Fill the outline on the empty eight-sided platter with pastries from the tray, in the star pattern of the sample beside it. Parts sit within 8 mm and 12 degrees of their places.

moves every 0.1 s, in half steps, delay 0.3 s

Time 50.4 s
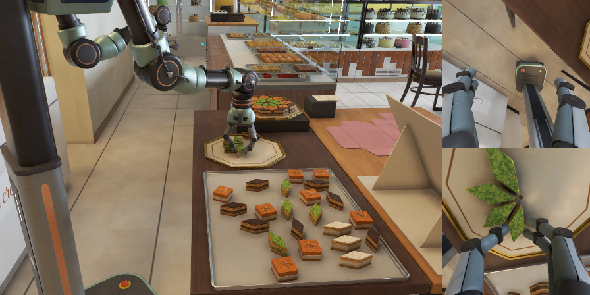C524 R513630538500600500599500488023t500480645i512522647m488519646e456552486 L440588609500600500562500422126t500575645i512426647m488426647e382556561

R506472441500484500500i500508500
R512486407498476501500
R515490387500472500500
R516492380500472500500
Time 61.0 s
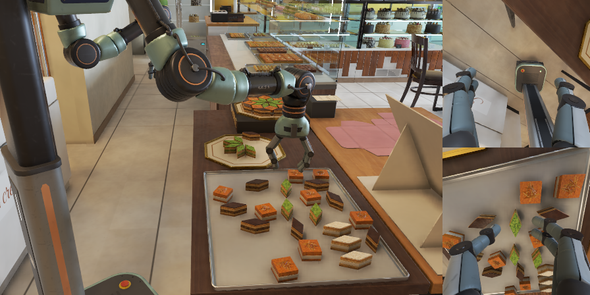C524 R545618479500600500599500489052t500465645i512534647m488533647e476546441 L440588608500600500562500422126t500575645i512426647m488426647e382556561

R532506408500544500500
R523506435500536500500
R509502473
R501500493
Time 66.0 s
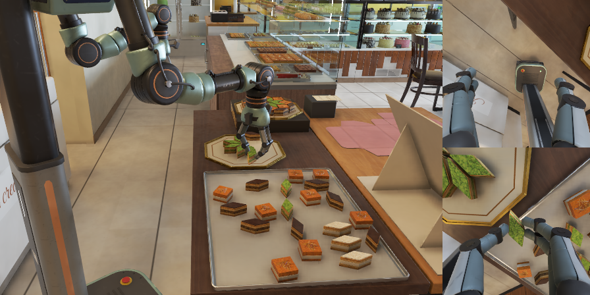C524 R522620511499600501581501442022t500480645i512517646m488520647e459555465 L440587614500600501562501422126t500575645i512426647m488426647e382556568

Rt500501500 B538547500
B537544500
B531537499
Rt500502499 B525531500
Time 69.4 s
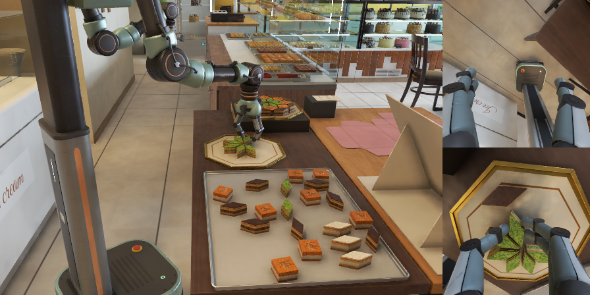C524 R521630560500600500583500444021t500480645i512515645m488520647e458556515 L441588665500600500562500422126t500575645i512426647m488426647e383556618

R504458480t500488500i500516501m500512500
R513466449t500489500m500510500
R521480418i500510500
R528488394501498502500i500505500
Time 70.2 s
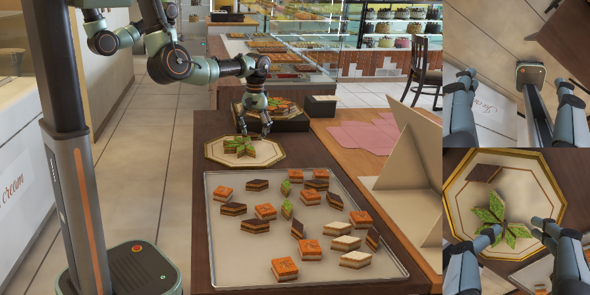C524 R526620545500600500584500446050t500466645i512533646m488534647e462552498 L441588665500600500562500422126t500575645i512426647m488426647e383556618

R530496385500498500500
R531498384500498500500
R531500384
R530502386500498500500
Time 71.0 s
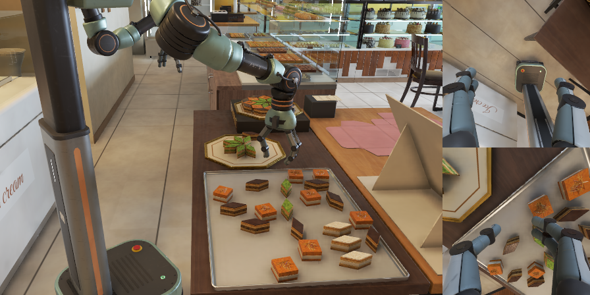C524 R539618494499600500586501448051t500465645i512534646m488534647e474526464 L441588665500600500562500422126t500575645i512426647m488426647e383556618

R502500490
hold
hold
hold
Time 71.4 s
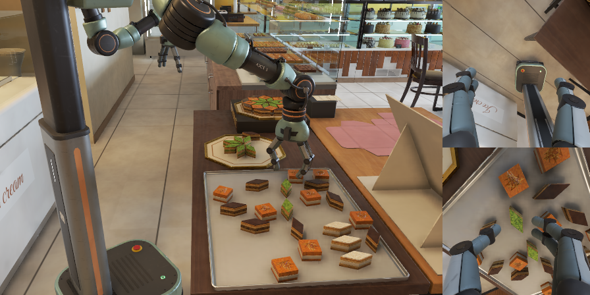C524 R543619479500600500586500449051t500465645i512534646m488534647e477521462 L441588665500600500562500422126t500575645i512426647m488426647e383556618

R498528501t500502500i500498500m500497500
R499554503t500511500i500489500m500489500
R496554504t500512500i500488500m500488500
R497536504t500512500i500488500m500488500
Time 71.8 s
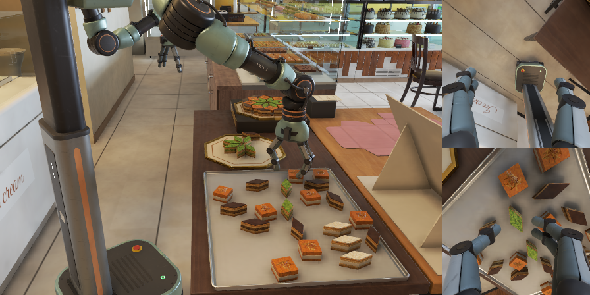C524 R543619479500600500586500449051t500465645i512534646m488534647e477521462 L441588665500600500562500422126t500575645i512426647m488426647e383556618

R497520499t500503499i500498499m500497499
R499512498t500506498i500496499m500495498
Rt500509497i500493498m500492498
R498502501t500510497
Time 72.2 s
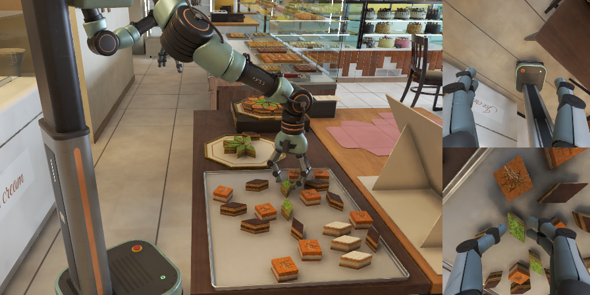C524 R543629479500600500586500449029t500476646i512523646m488523647e476530469 L442588665500600500562500421126t500575645i512426647m488426647e383556618

Rt500508498
R498498501m500491498
R499490498i500498500
R497478499m500489497
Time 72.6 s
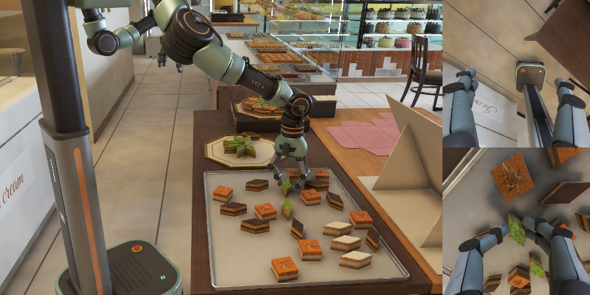C524 R543631479500600500586500450021t500481644i512517645m488521646e476531471 L441588665500600500562500422126t500575645i512426647m488426647e383556618

R498458501m500490497
R496446511500504500500t500505499
R488456544500518500500i500500501m500492498
R482474580501532502500t500504499i500501500m500493498
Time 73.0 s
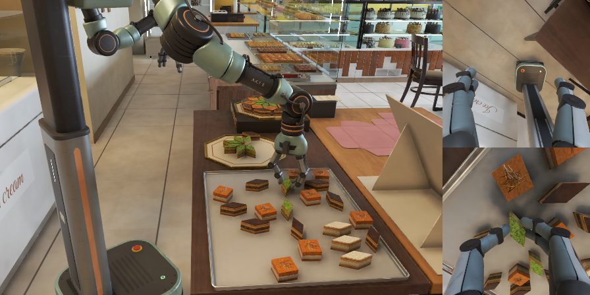C524 R543629479500600500586500449018t500482644i512514645m488521647e476529468 L442588665500600500562500422126t500575645i512426647m488426647e383556618

R477486610501538502500t500503499i500501500
R476490622500538500500t500502499i500502500m500494498
R473492630500540500500t500501500i500502501m500495499
R472496628500540500500i500502501m500494499
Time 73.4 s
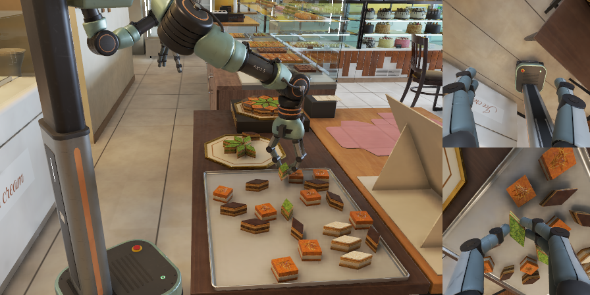C524 R541620488500600500579500439019t500482645i512514645m488521647e475525464 L441588665500600500562500422126t500575645i512426647m488426647e383556618

R473498625500540500500t500504499i500501500m500493498
R474500627500540500500t500504499m500494498
R473502630500540500500
R473506625500538500500
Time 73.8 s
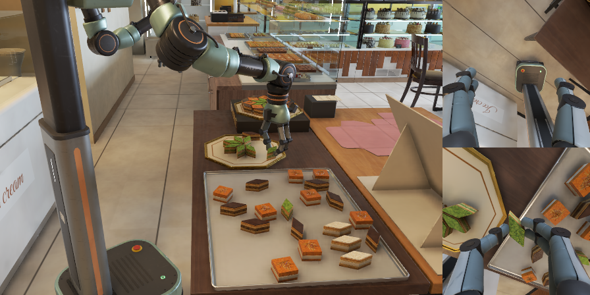C524 R537619515500600500559500419021t500480645i512516646m488520647e472537475 L441588665500600500562500422126t500575645i512426647m488426647e383556618

R477508610500538500500
R480510590500536500500
R487506551500522500500
hold
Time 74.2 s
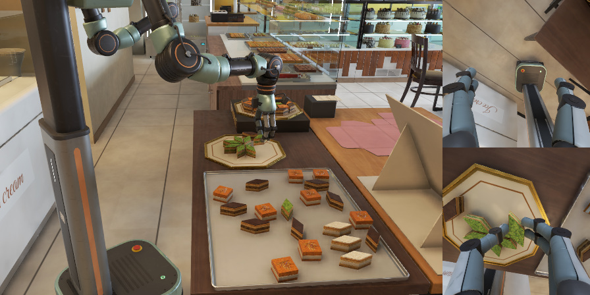C524 R532619542500600500533500406021t500480645i512516645m488520647e467550497 L441588665500600500562500421126t500575645i512426647m488426647e383556618

R499500498502502499500
hold
hold
hold
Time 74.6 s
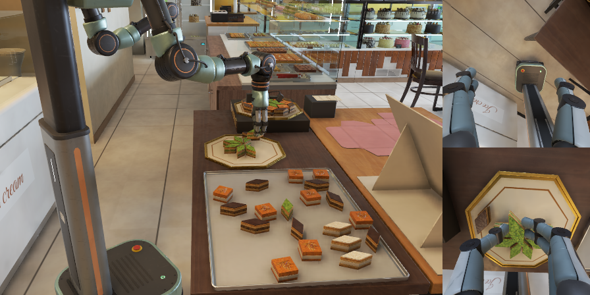C524 R529620555499600500516500401021t500480645i512516645m488520647e465553509 L441588665500600500562500421126t500575645i512426647m488426647e383556618

R497500499
R497512499499500498500
R499534498499502498500
R497544499
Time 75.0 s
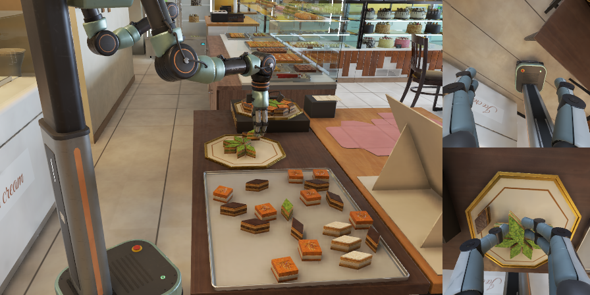C524 R529620554500600501516501401021t500480645i512516645m488520647e465553509 L441588665500600500562500422126t500575645i512426647m488426647e383556618

R495538498500502500500
R493526499
R493516499
R495508498
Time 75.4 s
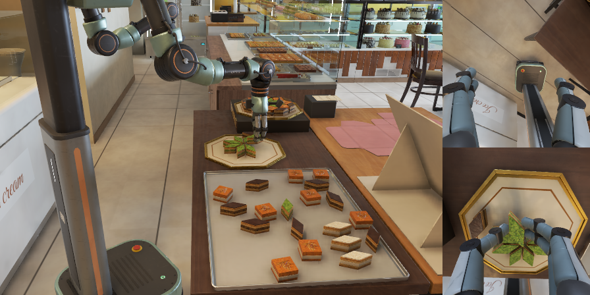C524 R529626554500600500515500401021t500480645i512516645m488520647e464554511 L441588665500600500562500422126t500575645i512426647m488426647e383556618

hold
R497502499
hold
hold
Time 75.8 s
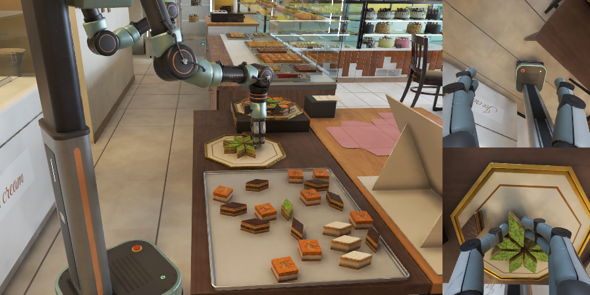C524 R528630554500600500514500401021t500480645i512516645m488520647e464554512 L441588665500600500562500422126t500575645i512426647m488426647e383556618

Rt500502499m500497499
R497500499t500499500m500499500
R497490499t500498500i500502500m500501500
R497478499t500497500i500503500m500503500
R500462496t500496500i500505500m500504500
R500456487500498500500t500494500i500507501m500506500
R504466455500488500500i500507501
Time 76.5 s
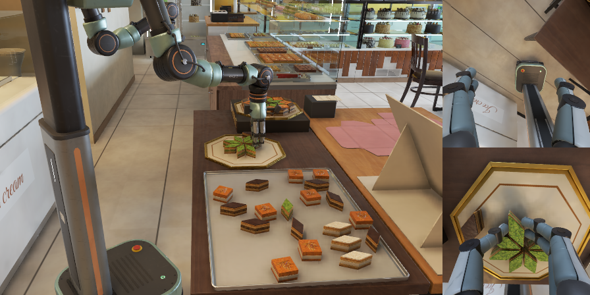C524 R528630554500600500514500401023t500479645i512517645m488521647e463554511 L441588665500600500562500422126t500575645i512426647m488426647e383556618

R508480422500476500500m500503500
R511486392500470500500i500503501
R514488377500468500500
R513492370501468502500i500502500
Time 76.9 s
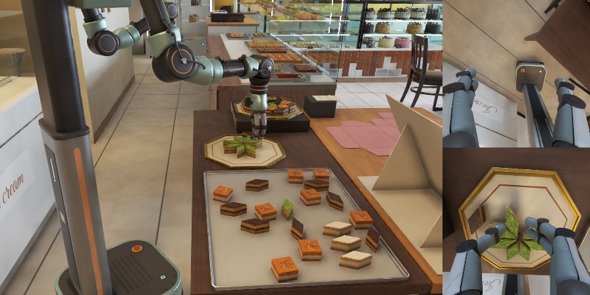C524 R529622550500600500518500402034t500473645i512523646m488526647e464553505 L441588665500600500562500422126t500575645i512426647m488426647e383556618

R514494372501468502500i500501500
R514494372500468500500
R513494370500468500500
R513496375500470500500
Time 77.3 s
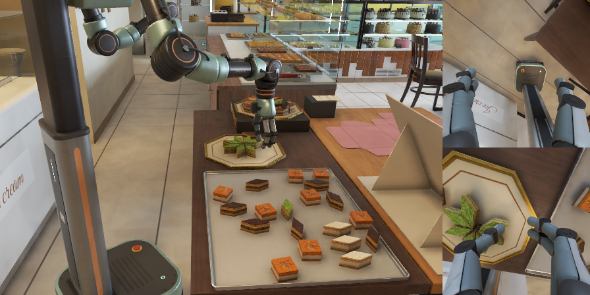C524 R531619526500600500540500408037t500472645i512526647m488527647e467543482 L441588665500600500562500422126t500575645i512426647m488426647e383556618

R513498375500470500500
R513498373500468500500
R513500370500468500500
R514502372500468500500
